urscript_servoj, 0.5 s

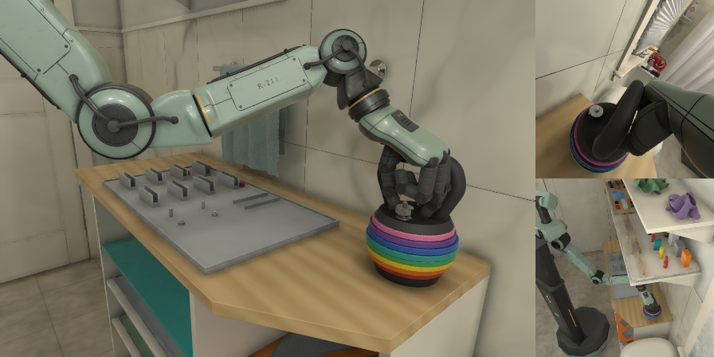R joints 70 32 80 -24 -83 51, 254 -673 136, 12 -7 -99, -53 -85 -1, 17, tips 19 30 149, 20 81 150, 8 53 89, -13 48 79. Torso joints 642. Base. Camera -331 -515 345, 95 13 -29, 14 -99 1
servoj([1.2251, 0.5532, 1.3968, -0.4192, -1.4424, 0.8979])
rq_move(216)
set_thumb([0.019, 0.030, 0.149])
set_index([0.020, 0.081, 0.150])
set_middle([0.008, 0.053, 0.089])
set_ring([-0.013, 0.048, 0.079])
set_torso([0.642])
set_base([0.000, 0.000, 0.0000])

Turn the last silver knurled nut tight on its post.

servoj([1.2681, 0.4961, 1.4906, -0.3955, -1.4561, 0.8426])
rq_move(219)
set_thumb([0.019, 0.031, 0.148])
set_index([0.020, 0.079, 0.150])
set_base([0.000, 0.000, 0.0001])
